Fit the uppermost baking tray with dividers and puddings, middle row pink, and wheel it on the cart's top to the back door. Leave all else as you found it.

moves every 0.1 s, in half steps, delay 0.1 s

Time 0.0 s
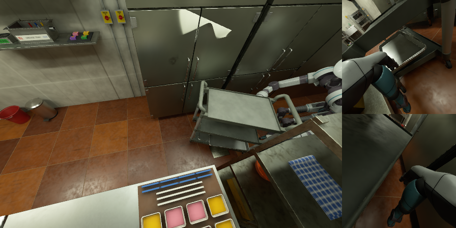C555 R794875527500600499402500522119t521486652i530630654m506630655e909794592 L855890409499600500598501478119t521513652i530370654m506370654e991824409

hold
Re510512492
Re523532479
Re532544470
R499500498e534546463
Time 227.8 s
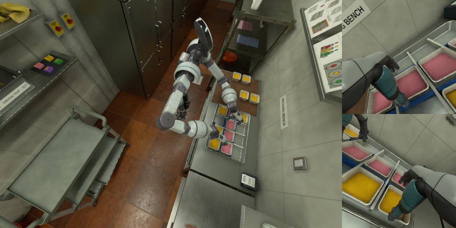C562 R627797331502600500592498462102t522497654i530619655m506620655e496700338 L677797384501600499409502541103t521504654i530381655m506380654e668773509

R565494580t499498499 L537492593t500502499e526504588
R568498582 L536498598e520506596
R567498584t500499500 L535498599e516504598
R566498585 L534500601e513502598
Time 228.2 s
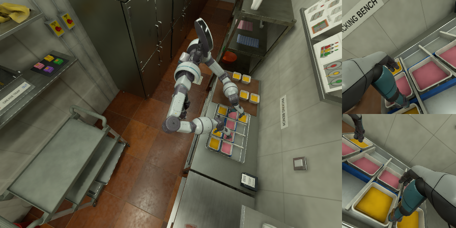C562 R642794350502600500592498462106t521495653i530621655m506621655e508709334 L685795406501600499408501540106t521505653i530379654m506378654e673774528

R565500587 L534500601e509500600
R566500585 L535500599e507498600
R567500586 L538498599e504492601
R569500585 L537500601e498490602
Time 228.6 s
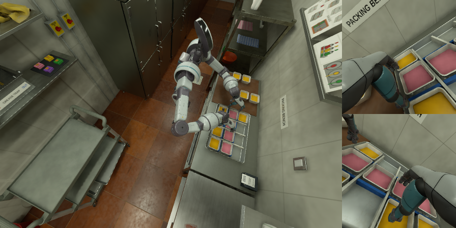C562 R656794369502600500592499462106t521494653i530621655m506621655e526721332 L693794428501600499408502540107t521506653i530379654m506378654e675775550

R569498585 L537500601e495486602
R566500585 L534500601502498501500e493482602
R565502587 L535498599e488480602
R566498585 L535498599e483476602
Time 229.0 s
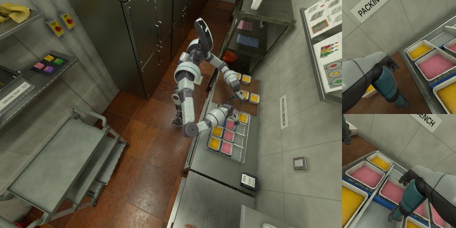C562 R671794387501600500592499462106t521494653i530621655m506621655e548733334 L700795450501600499408501540107t521506653i530379654m506378654e674772573

R566502585 L537502601e479472604
R566500585 L535500602e477468603
R566500585e605530540 L534500601e472464599
R566500585e605524544 L535500599e469460597
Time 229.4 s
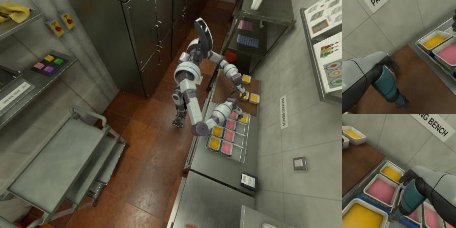C562 R685794406501600500592499462106t521494653i530621655m506621655e571742340 L708795472501600500408501539107t521506653i530379654m506378654e670766596

R567498584 L537498601e466454595
R566502585 L535500602e463452592
R566500585 L534498601499498502500e461448588
R566498585 L535498599e460444583
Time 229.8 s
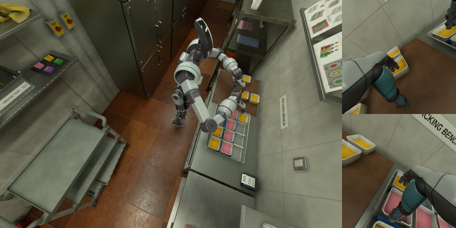C562 R700794425501600500592499462106t521494653i530621655m506621655e593747351 L716795494501600500408501539107t521506653i530379654m506378654e662756617

R566498585498500499500 L537500601
R566500585 L537500601
R565502587e580508573 L534500601
R564500584e574500574 L534498601
